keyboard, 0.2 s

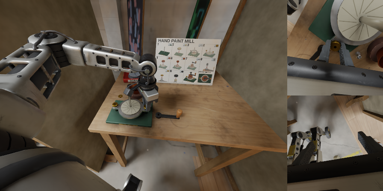R 441 258 -36, 0 100 0, 91 0 -42, 110. L 14 349 306, 0 100 1, -39 0 92, 23. Base. Head 25 42. Camera 413, 0 67 74, 100 0 0

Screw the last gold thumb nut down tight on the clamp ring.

L> e2 x12
